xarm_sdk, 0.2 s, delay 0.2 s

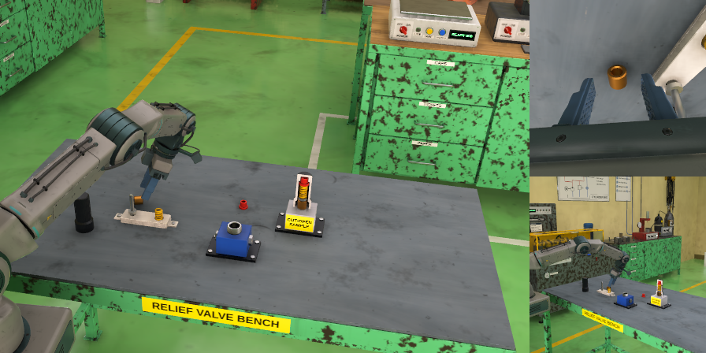R 683 -152 45, -12 40 -91, -96 -28 0, 50. Camera -742 -532 955, 86 4 -51, 7 -100 5
arm.set_servo_cartesian([683.2, -151.6, 45.3, 179.8, 24.9, -73.9])
arm.set_gripper_position(386)

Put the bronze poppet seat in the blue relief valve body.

arm.set_servo_cartesian([683.1, -152.4, 22.4, 179.6, 24.9, -77.7])
